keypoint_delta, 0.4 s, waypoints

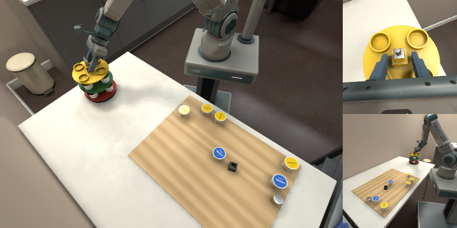R -387 570 636, -55 77 -32, -51 0 86, 44. Base. Camera 743, -2 84 54, 100 3 0

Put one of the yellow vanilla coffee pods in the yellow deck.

R544462521501502500501502500
